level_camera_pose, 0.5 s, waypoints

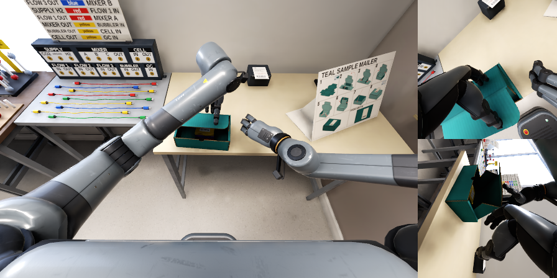R 177 489 386, 18 62 76, -89 -22 40, 56, tips 17 10 123, 27 83 124, 6 83 124, -16 83 121. L 26 454 427, -1 91 -42, -1 -42 -91, 92, tips 16 7 123, 29 -101 125, 6 -101 125, -17 -101 121. Base. Head 0 55. Camera 1483, 0 82 57, 100 0 0
R544622346518562576411478540056t500500500i500500500m500500500r500500500 L506614357499591458499458409092t500500500i500500500m500500500r500500500 B500500500 E500500

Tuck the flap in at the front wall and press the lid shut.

R545622353512584553421476556073t500490500i501510500m500510500r499510500 L507614356499590457499457410092 E503499
